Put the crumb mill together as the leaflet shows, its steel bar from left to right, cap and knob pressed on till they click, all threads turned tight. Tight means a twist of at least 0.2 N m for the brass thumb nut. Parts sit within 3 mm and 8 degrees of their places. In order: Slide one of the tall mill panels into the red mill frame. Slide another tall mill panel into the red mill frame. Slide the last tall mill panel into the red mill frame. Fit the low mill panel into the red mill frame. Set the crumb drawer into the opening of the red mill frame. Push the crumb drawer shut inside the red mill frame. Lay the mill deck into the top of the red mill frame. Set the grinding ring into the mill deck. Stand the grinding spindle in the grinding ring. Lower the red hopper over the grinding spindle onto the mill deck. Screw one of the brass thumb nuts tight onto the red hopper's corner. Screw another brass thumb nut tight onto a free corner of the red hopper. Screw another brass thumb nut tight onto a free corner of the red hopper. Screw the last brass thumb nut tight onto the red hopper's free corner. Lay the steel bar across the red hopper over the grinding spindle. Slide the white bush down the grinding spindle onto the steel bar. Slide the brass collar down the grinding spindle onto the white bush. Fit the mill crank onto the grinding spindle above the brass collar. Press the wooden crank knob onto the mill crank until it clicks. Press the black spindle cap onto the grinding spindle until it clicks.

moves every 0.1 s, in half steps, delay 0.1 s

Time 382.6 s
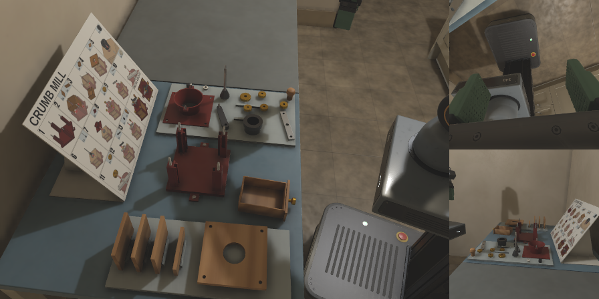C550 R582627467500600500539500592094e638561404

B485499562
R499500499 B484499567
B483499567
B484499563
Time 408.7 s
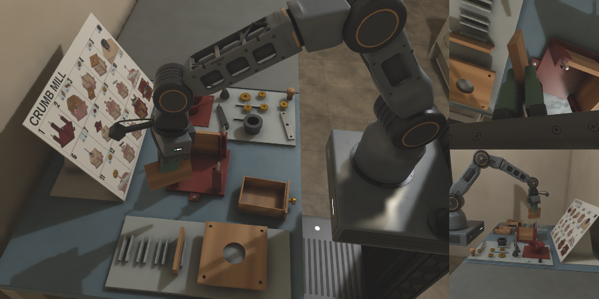C550 R475653370485598490474506596007e561572385

R551474562493564498500
R539498546494550500500
R524524529497530500500
R509540513499514499500
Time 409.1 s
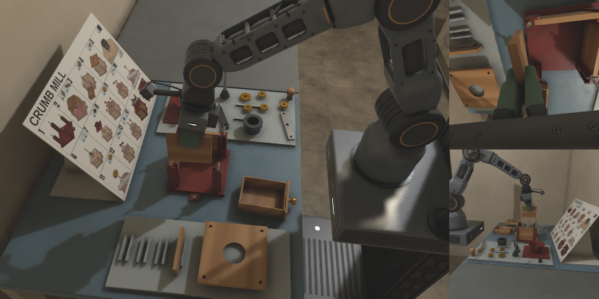C550 R484653380482598492510510599007e570567388

R503538503
R500524500
hold
R500500500
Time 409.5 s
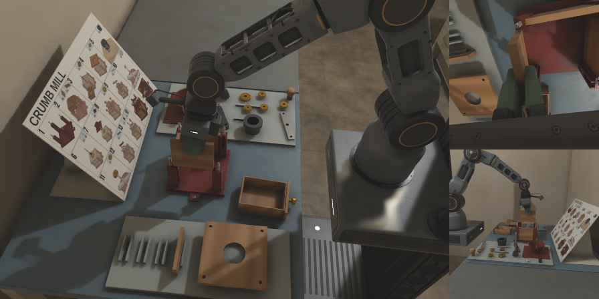C550 R484658381482598492512510599007e568568388

hold
R500500500
R503506500500500503500
R504510502
R503508506
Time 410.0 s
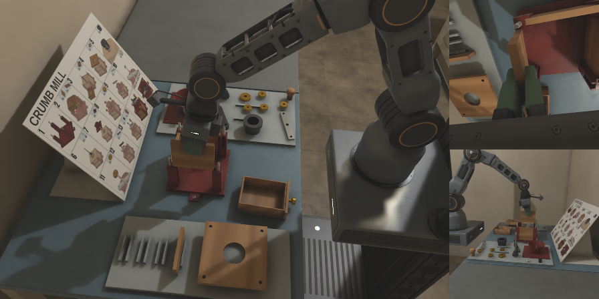C550 R485659381481598492512511599007e568568388

R501504507
R499508499511500498500
R498508489521500497500
R499504490517500498500
